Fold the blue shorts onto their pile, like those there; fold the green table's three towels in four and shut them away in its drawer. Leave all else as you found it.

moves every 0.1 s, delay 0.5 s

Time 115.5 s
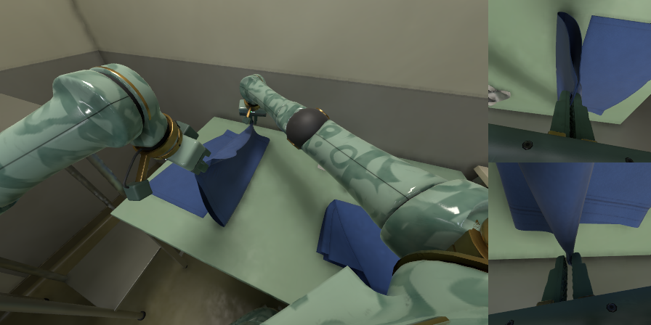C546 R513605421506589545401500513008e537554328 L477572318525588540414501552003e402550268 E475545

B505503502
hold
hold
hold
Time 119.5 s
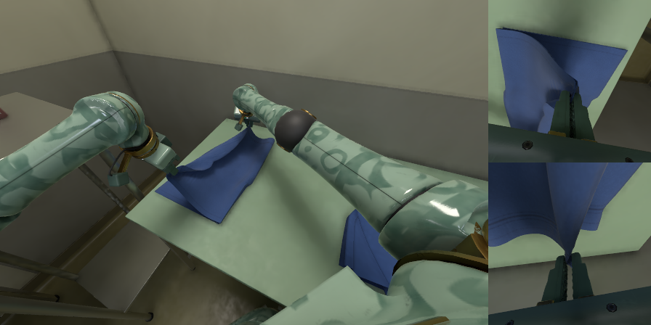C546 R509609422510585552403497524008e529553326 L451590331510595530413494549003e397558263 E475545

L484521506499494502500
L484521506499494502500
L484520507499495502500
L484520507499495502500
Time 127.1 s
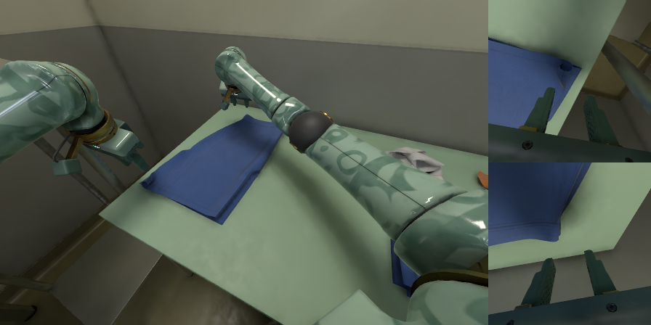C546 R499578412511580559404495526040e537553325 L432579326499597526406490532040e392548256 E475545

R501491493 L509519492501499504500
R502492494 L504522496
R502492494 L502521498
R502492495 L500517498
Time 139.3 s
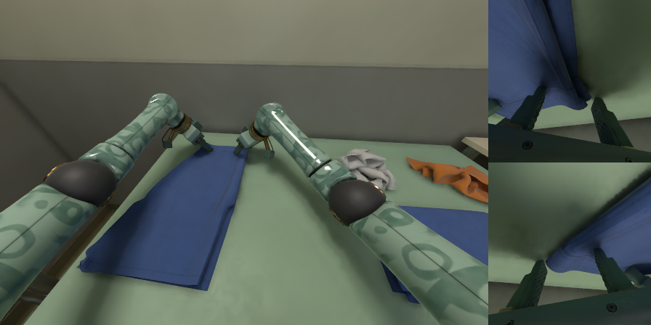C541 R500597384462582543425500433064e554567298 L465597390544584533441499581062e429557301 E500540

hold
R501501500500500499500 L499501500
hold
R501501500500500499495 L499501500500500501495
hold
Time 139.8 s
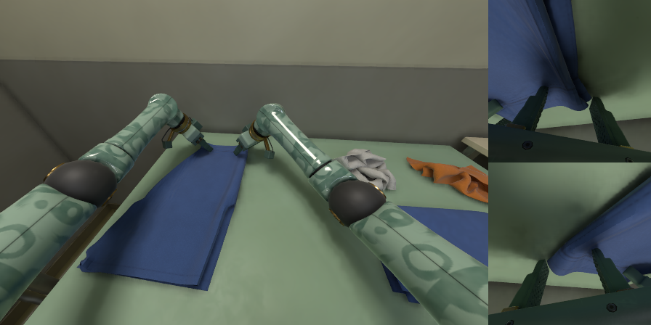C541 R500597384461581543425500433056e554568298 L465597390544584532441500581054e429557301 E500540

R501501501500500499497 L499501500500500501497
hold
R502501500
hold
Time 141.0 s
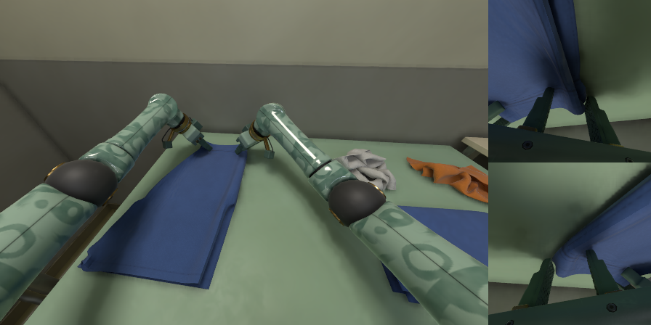C541 R500597384461582543425499433041e554568298 L465597390545584532442500581039e429557301 E500540

R501502500500500499497 L498502500500500500500
hold
R502502501500500499495 L499502500500500501495
hold
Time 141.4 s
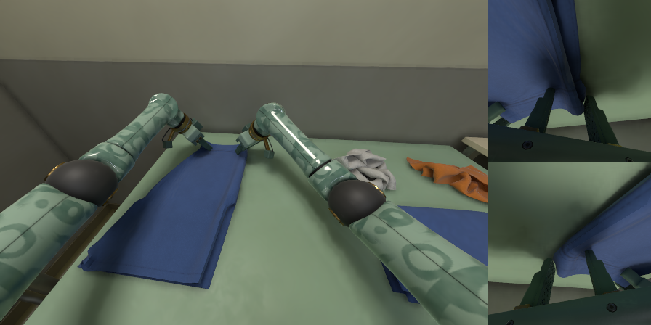C541 R500597384461582543425499433037e554568298 L465597390544584532442500581034e429557301 E500540

R502502500500501499497 L498502501500500501497
hold
hold
hold
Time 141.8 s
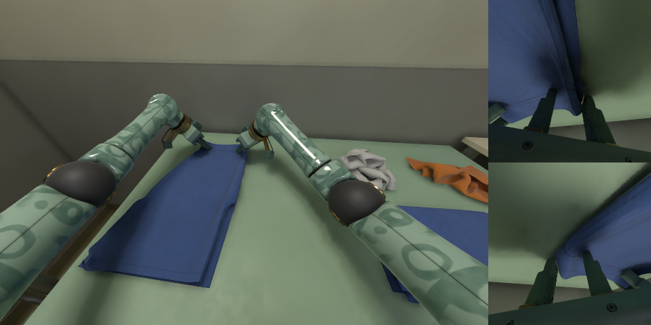C541 R500597384461582543426499433029e554567298 L465597390544584532441500581030e429557301 E500540

R502502501500500499495 L498502500500499501495
hold
R502502501500500499497 L498502500500500501497
hold
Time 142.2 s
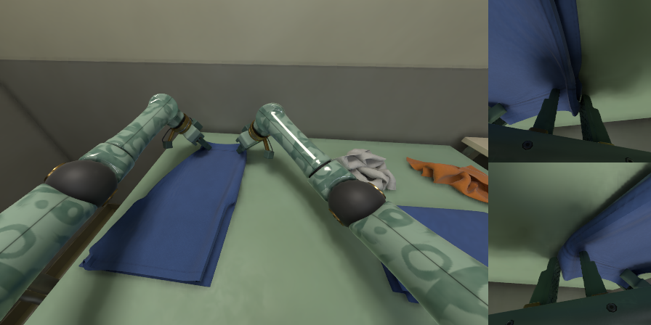C541 R500597384461582543425500434027e554568298 L465597390544584532442500581027e429557301 E500540

hold
R502502500
R502502500500500499495 L498502501500500500495
hold
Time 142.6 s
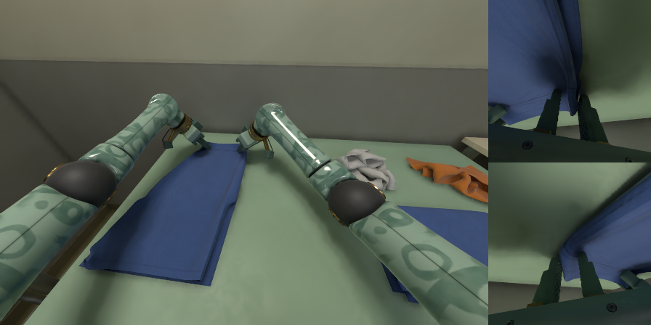C541 R500597384461581543425500434020e554568298 L465597390544584532441500581020e429557301 E500540

R502502501500500499497 L498502500500499501497
L498502500
hold
hold
R501502500500500499496 L498502500500500501495
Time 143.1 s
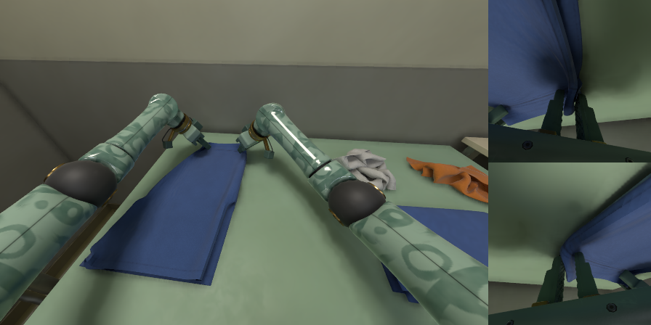C541 R500597384461581543425500433015e554568298 L465597390545583532442500581016e429557301 E500540

hold
R502503500500501499497 L498503500500500501497
hold
R503502501499500499500
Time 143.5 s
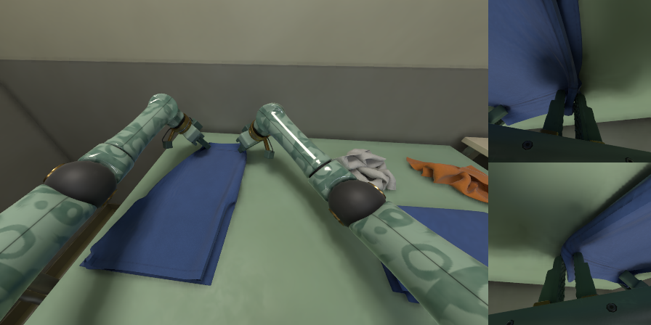C541 R500597384461581543425500433013e554568298 L465597390544584533441500581014e429557301 E500540

hold
hold
R500500500500500500500 L500500500500500500500
R500500500500500500506 L500500500500500500505
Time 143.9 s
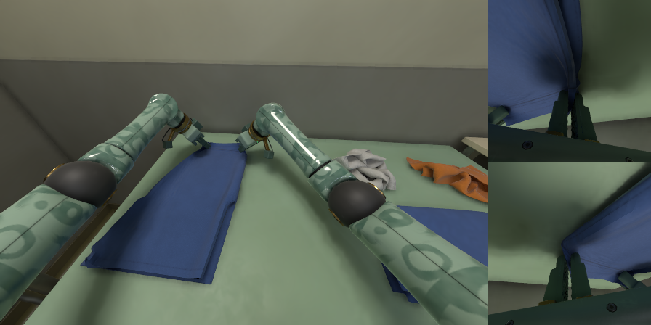C541 R500597384461581544425500434006e554568298 L465597390544584533441499581006e429557301 E500540

R501501500500500500503
L499501500500500501497
hold
R501501500500500499497 L500500500500500500497
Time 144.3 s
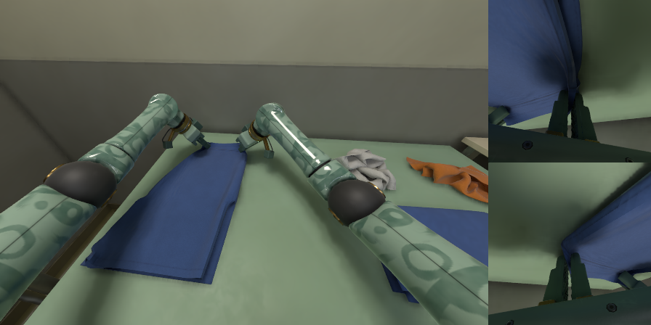C541 R500597384461581543426500433006e554568298 L465597390544583533441500581006e429558301 E500540

L500500500500500500497
R501501500500500499503
R501500500500500500497
R501500500500500500497
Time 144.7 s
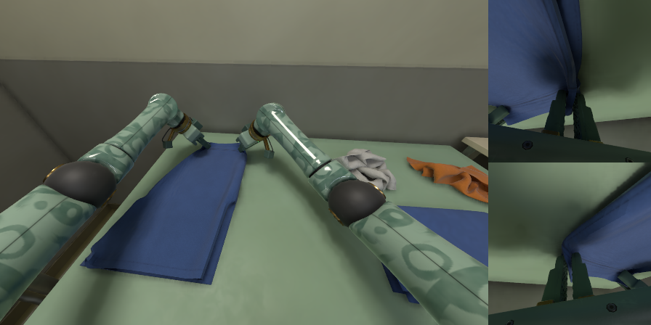C541 R500597384460581543426499433008e554568298 L465597390544583533442499581008e429557301 E500540

L498501500500500500497
L499501500500500500504
L498501500
R502499500 L499499499500500501500
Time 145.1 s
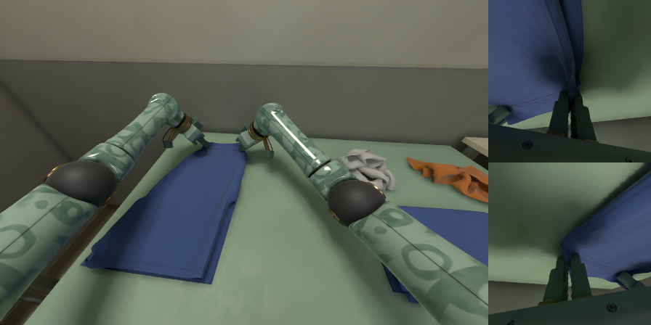C541 R500597384461581543426500433007e554568298 L466596390545583532442500581005e429557301 E500540

R502496499499499499500 L499496499500501501500
R502492499 L499492498
R503487498500499499500 L500487497500502500500
R503482497500498499500 L500482496500502501500
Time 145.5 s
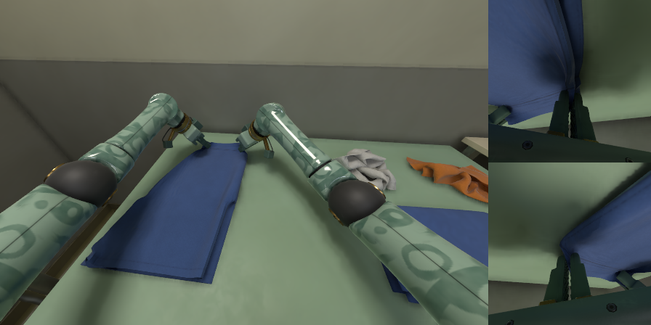C541 R499596384460581543426499433005e554568298 L466596390545583532442500581005e429557301 E500540

R504478497500498499500 L501477496500502501500
R504473497500498499500 L501473495500502501500
R505470496 L501471494500502500500
R505467496500499499500 L502467494499502500500
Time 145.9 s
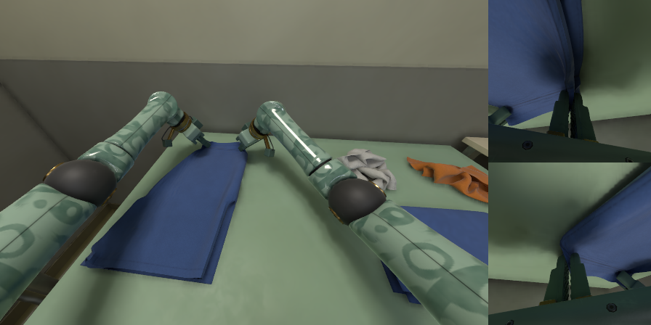C541 R500595384460582542427499432004e554567298 L466595390545583532443500582005e429557301 E500540

R505467496500498498500 L502466494
R504476497 L501476496500501501500
R503489498
L499498499
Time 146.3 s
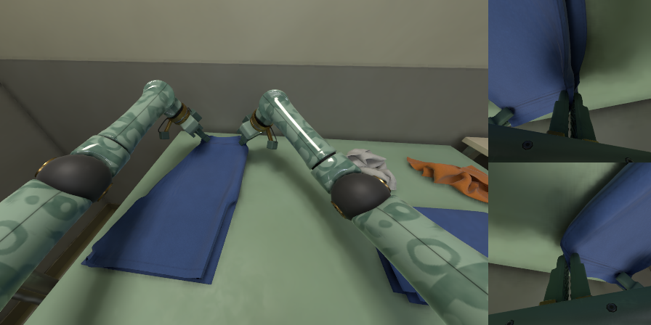C541 R500587383459582541429500430004e554563299 L467586388546584530445500584005e428554301 E500540

hold
hold
hold
hold
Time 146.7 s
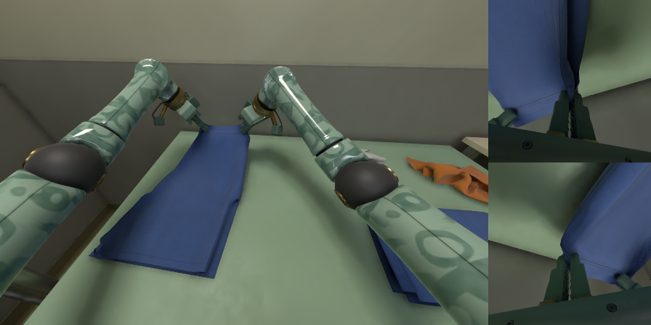C541 R501575381459582540430500428004e555557300 L468574386546584529447500585005e428548302 E500540

R506490493500498500500 L502490493500502500500
R509481486500496500500 L506482485500504500500
R512477482500495500500 L508477481501506500500
R512477482500495499500 L508477481501506500500
R512478482500495499500 L508477482500505499500
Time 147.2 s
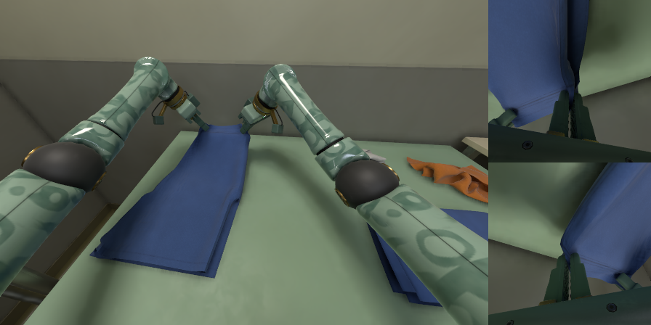C541 R501574381459582540430500428004e555557300 L468574386546584529447500585005e428548302 E500540

R512477482500495499500 L508477481500505499500
R512477481500495500500 L508477480500506500500
R512476481499495500500 L508477480500506500500
R513476480499494499500 L508476480500505500500
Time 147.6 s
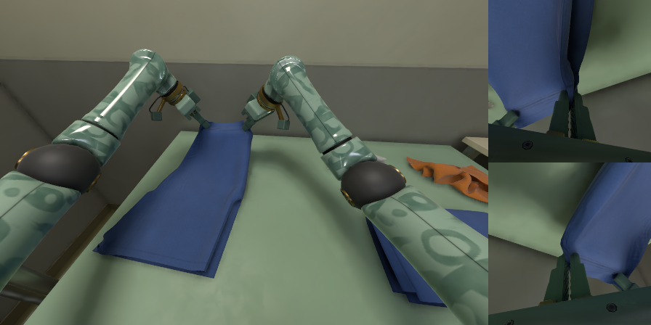C541 R504568376457582538434500425004e560558300 L471568381549583527452500588005e424549301 E500540

R513476480500494499500 L508477480500505500500
R513476480500495499500 L508477479500506500500
R514476480500495499500 L509476479500506500500
R514476479500495500500 L509476478500505500500
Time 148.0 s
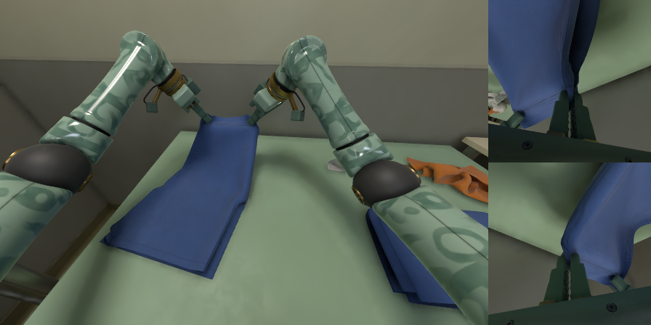C541 R508560369454582536439500421004e564557300 L474560374551583524458500591005e422548301 E500540

R514476478500495500500 L509476478501504500500
R514477478500496500500 L509476478501504499500
R514476478500496500500 L508476478500504499500
R514475477500496500500 L509476477500504500500
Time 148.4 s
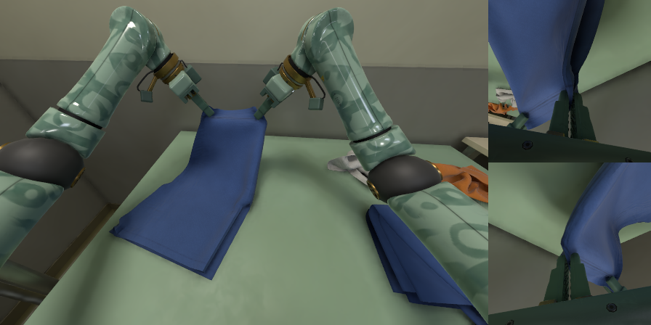C541 R512551361452582532445500416004e570554300 L478551365554582520465500594005e420545301 E500540

R514475477501496500500 L509476476500505500500
R515476477501496500500 L509476476500505499500
R515476476500495500500 L510476476500504499500
R515476476500495500500 L510476476501504500500
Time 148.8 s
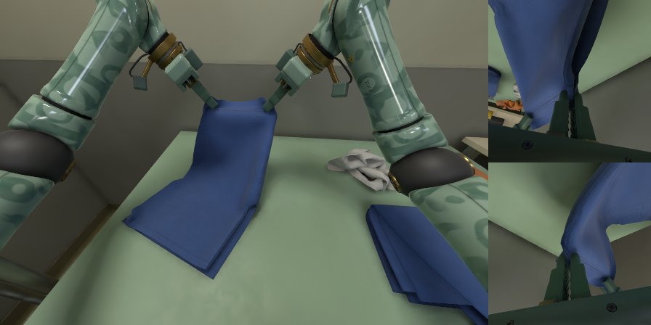C541 R517540351448581528451500413004e580548299 L483540355557581517472500596004e418540300 E500540

R516475475500496500500e516483493 L510474475501504500500
R516475475501496500500 L510475474500504500500
R514476476501496500500 L509477476500504500500
R510484484 L506485484
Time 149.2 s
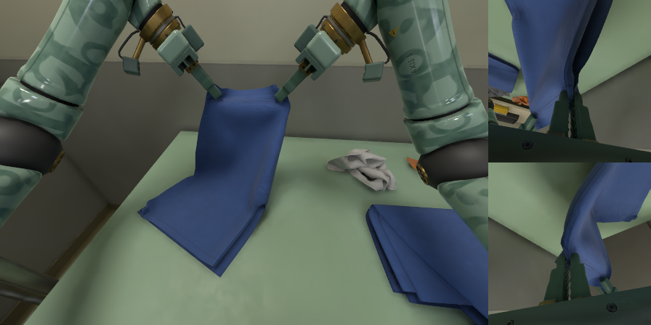C541 R521532343446580527456500410004e586543297 L487532347559580513477500597004e418536300 E500540

L501493493
R503498499
L497499500
R503497498500500500500
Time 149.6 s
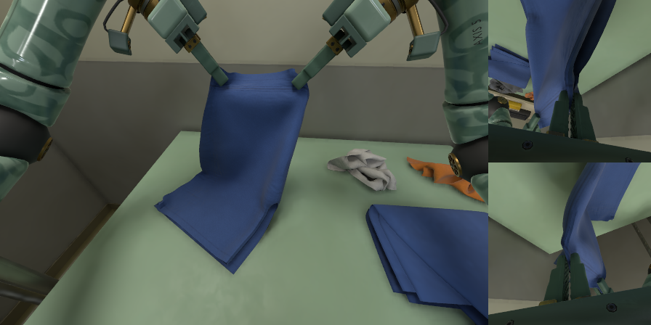C541 R527522333443579524462500408004e592537295 L492522337561579511482500598004e418529299 E500540

L498497499
R502494498e506488494 L497494498e497491496
R502487498e510477488 L497488498e495482492
R503480496501500499500e510469485 L498480496501501500500e496474489
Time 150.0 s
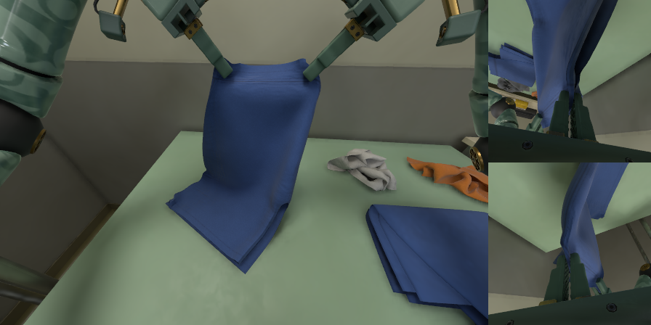C541 R529519329443579523464500407004e595534293 L494518333561579509485500599004e419527298 E500540

R503476496e508466484 L498476496e498471488
R503472498501500499500e505463484 L497473498501500501500e500467488
R502469499e502462486 L497470499e503465488
R502474499e501469489 L497474500e504471490
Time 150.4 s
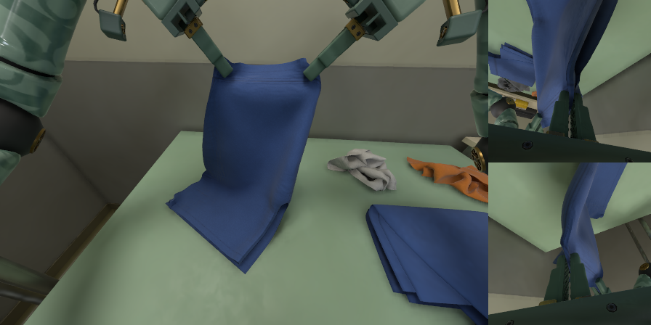C541 R528518330442579522464499407004e597531291 L494518333561579509485500599004e418524297 E500540

R503480499e500475491 L498479500e503477492
R503482500e500478492 L498482500e503479492
R502479499e499476491 L498480499e503477492
R502478499e499475491 L497479499e504476492
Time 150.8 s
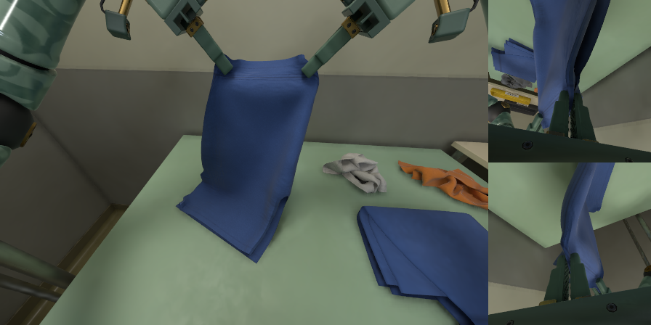C541 R529517334442578523464500407004e598525291 L494517338561578509485499599004e419521298 E500540

R502478499e499474491 L497478500e504475491
R502477500e498473491 L497477501e505473491
R502477500e498473492 L498477500e505474491
R503481500e498478493 L498481500e504478493
